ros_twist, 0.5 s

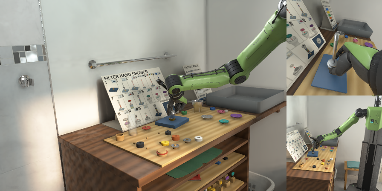R 361 -602 69, 18 -42 -89, -92 -39 -1, 21, tips 14 23 124, 15 72 125, 7 45 63, -10 43 56. Base. Camera 914 514 427, -33 -92 -21, -93 35 -6

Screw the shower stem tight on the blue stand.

twist: {linear: {x: 0.002, y: 0.002, z: 0.000}, angular: {x: 0.07, y: 0.02, z: -0.30}}
gripper: {position: 0.006}
thumb: {thumb_x: 0.002, thumb_y: 0.000, thumb_z: 0.000}
index: {index_x: 0.000, index_y: 0.000, index_z: 0.000}
middle: {middle_x: 0.000, middle_y: 0.000, middle_z: 0.000}
ring: {ring_x: 0.000, ring_y: 0.000, ring_z: 0.000}
cmd_vel: {linear: {x: 0.000, y: 0.000}, angular: {z: 0.000}}
